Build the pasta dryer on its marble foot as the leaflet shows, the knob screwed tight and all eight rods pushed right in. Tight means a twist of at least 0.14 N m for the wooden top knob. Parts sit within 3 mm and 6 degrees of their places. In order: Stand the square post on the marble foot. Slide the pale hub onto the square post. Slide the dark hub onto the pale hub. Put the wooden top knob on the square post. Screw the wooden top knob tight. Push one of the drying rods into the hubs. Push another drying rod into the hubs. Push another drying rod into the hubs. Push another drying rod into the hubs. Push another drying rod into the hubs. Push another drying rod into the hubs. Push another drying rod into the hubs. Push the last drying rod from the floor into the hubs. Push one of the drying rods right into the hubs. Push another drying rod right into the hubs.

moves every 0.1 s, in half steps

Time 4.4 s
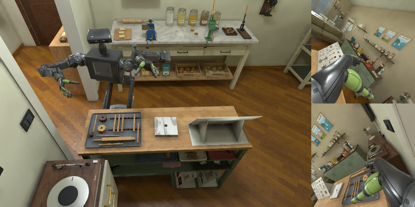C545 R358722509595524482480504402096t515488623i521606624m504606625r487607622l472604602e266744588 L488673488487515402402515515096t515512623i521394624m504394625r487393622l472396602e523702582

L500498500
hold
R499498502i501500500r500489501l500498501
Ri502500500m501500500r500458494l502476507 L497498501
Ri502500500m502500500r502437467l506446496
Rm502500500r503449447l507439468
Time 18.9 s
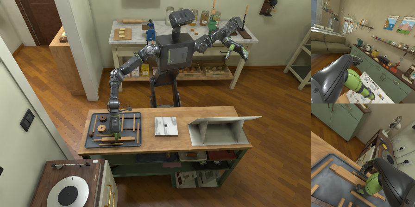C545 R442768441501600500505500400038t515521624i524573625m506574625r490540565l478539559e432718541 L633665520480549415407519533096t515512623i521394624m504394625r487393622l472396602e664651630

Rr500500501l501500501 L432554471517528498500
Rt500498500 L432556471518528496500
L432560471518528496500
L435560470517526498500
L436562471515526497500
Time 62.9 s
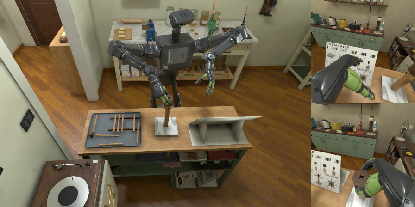C545 R527709472558582501502500400052t515512624i524579625m506579625r489543556l478541551e435659540 L585711501446576465446500584096t515512623i521394624m504394625r487393622l472396602e656648580

R501508503
R501508503
R501508503
R501508503
R501508503
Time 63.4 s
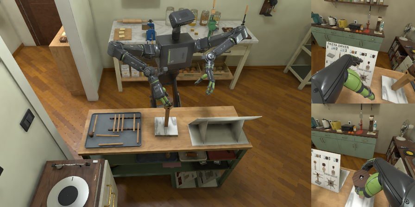C545 R527712472558582501502500400052t515512624i524579625m506579625r489543556l478541551e436660539 L585711501446576465446500584096t515512623i521394624m504394625r487393622l472396602e656648580

R501508503e498512495
R501508503e498512495
R499508502e499506497
R500508504e501502498
R500508504
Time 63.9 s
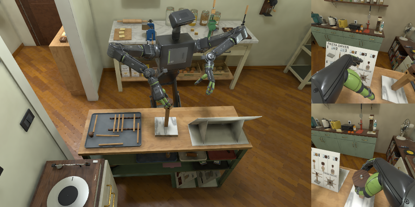C545 R526715472558582501502500400052t515512624i524579625m506579625r489543556l478541551e435662539 L585711501446576465446500584096t515512623i521394624m504394625r487393622l472396602e656648581

R501504503
R501504503
hold
hold
R501498503500500500500
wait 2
R501498503
hold
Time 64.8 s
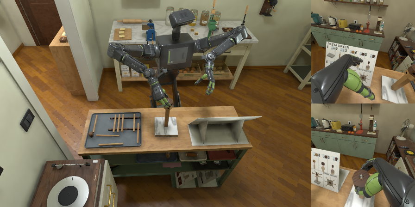C545 R526715472558581501502500400052t516512624i524579625m506579625r489543556l478541551e435662539 L585711501446576465446500584096t515512623i521394624m504394625r487393622l472396602e656648580

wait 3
Rt500523496i499489499m500489498
Rt500507500i500497500m500497500
Rt500499500i500501500m500501500
Rt500497500i500503500m500503500
R501498503t500495500i500505500m500505500r500500501
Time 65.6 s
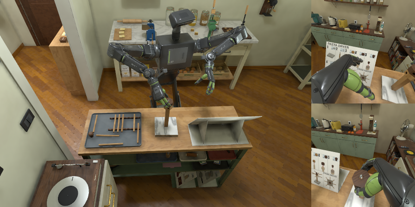C545 R526715472558581501502500400058t516509625i524582625m507582625r489543556l478541551e435662539 L585711501446576465446500584096t515512623i521394624m504394625r487393622l472396602e656648581

Rt500488500i500514500m500514500r501497503l500499501
Rt500491500i500510500m500510500r500498506l501498505
Rt500496500r500499504l500499504
Rr500500503l501499506
Rr500500502e508482502
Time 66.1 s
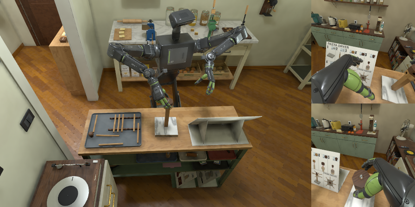C545 R526715472558581501502500400077t516501625i524593625m507592625r490540562l478539557e435662539 L585711501446576465446500584096t515512623i521394624m504394625r487393622l472396602e656648581

Rr500500502l501499504e516464504
Rr500500502l500500502e520460504
Rr500500502e522460505
Rr500500502e522466505
R501500503r500500502
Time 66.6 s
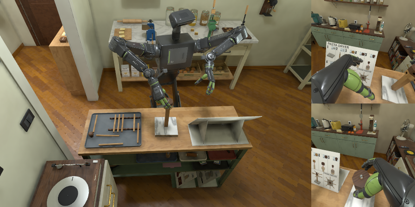C545 R527715472558581501502500400077t516501625i524593625m507592625r490540565l478539559e440652540 L585711501446576465446500584096t515512623i521394624m504394625r487393622l472396602e656648581

hold
R496498503
R492488502
R483474502
R470468502
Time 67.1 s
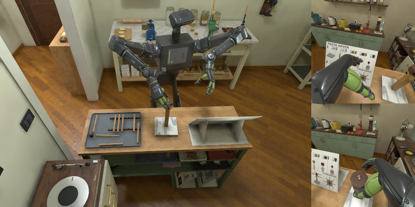C545 R524713472558582501502500400077t516501625i524593625m507592625r490540566l478539559e439652542 L585711500446576465446500584096t515512623i521394624m504394625r487393622l472396602e656648581

R451468499501504503500
R433478494499508506500t499500500
R417492490498514508500
R406502486498516508500
R401506486497518510500
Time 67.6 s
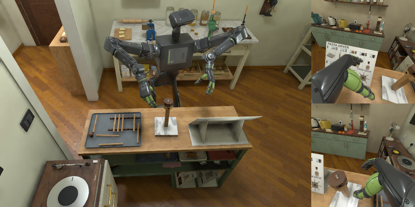C545 R501709469553585494491498400077t515501625i524593625m507592625r490540566l478539559e428659552 L585711501446576465446500584096t515512623i521394624m504394625r487393622l472396602e656648581

R398510487496518512500
R399510485496518512500
R399510485499520511500
R398508484499520511500
R399508485496518512500e481546524
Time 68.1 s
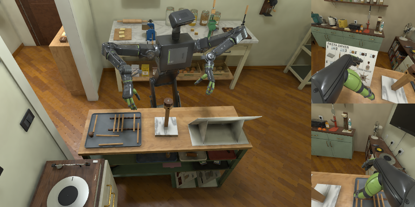C545 R472713464543589483474494404077t515501625i524593625m507592625r490540566l478539559e419674561 L585711501446576465446500584096t515512623i521394624m504394625r487393622l472396602e656648581

R399510485496518512500e487522525
R397508486498520512500
R398508487498520512500
R398508487496520512500
R399508485496520512500
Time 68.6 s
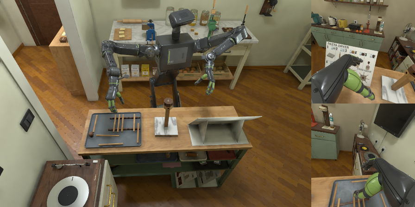C545 R443716459530592474457488410077t515501625i524593625m507592625r490540566l478539559e417673567 L585711501446576465446500584096t515512623i521394624m504394625r487393622l472396602e656648581

R398508484496520512500
R398510484497518510500
R398508484497518510500
R399508485498520512500
R401510486498520512500
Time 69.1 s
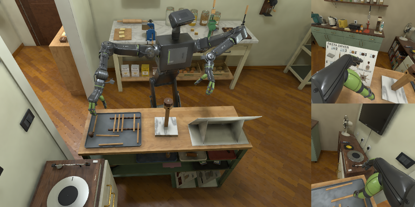C545 R413719454516593468443482420077t515501625i524593625m507592625r490540566l478539559e417675567 L585711501446576465446500584096t515512623i521394624m504394625r487393622l472396602e656648581

R401508486496520512500e500526479
R404508485496518512500e500540479
R417510485497516510500e500562475
R427512488500514509500e503610468
R441530491505512507500e517628459
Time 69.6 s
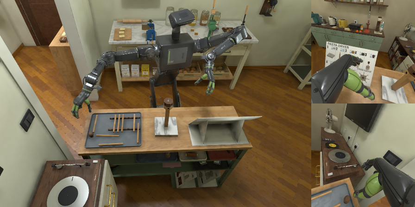C545 R389723450503594466434476429077t515501625i524593625m507592625r490540566l478539559e417692560 L585711501446576465446500584096t515512623i521394624m504394625r487393622l472396602e656648581

R461556493512508507500
R490576493520502506500
R511588497526498502500
R519596499529496502500
R518598500530494503500
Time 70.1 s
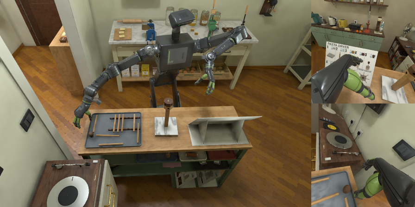C545 R387748449501599488434491425077t515501625i524593625m507592625r490540566l478539559e425710548 L585711501446576465446500584096t515512623i521394624m504394625r487393622l472396602e656648581

R515594501526496502500
R513586500518498500500
R508562502511498501500
R503538504
R501516503
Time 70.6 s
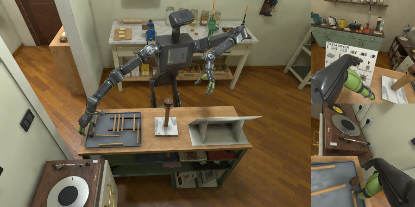C545 R389766449501600501436501423077t515501625i524593625m507592625r490540566l478539559e432716539 L585711500446577465446500584096t515512623i521394624m504394625r487393622l472396602e656648581

hold
R503496504
hold
Rt500502500i500496500m500496500
R501500503t500510500i500488500m500488500
R501504503
